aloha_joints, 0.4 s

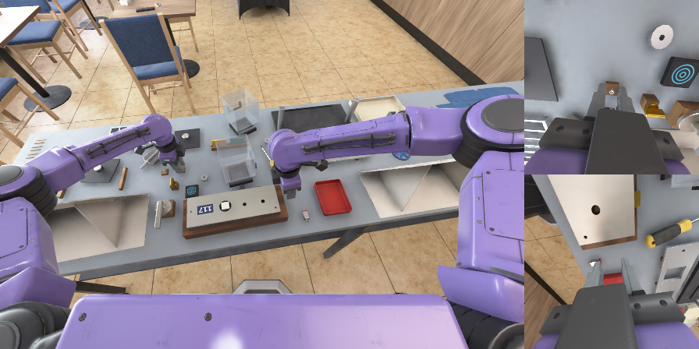R joints 106 26 61 110 -61 -86 5, 429 -84 113, 3 -13 -99, 98 18 0, 34. L joints 82 47 76 74 -67 -81 -35, 576 319 27, 0 -1 -100, -100 -8 0, 24. Torso joints 840. Base. Head 0 57. Camera 120 1 682, 54 0 -84, 0 -100 0
[1.424, 0.820, 1.324, 1.291, -1.161, -1.419, -0.608, 0.25, 1.846, 0.456, 1.073, 1.920, -1.067, -1.508, 0.083, 0.37, 0.840, 0.000, 0.000, 0.000, -0.001, 1.001]

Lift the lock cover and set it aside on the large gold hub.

[1.527, 0.949, 1.325, 1.554, -1.148, -1.554, -0.406, 0.25, 1.820, 0.385, 1.066, 1.884, -1.087, -1.485, 0.115, 0.37, 0.841, 0.000, 0.000, 0.000, 0.000, 0.999]
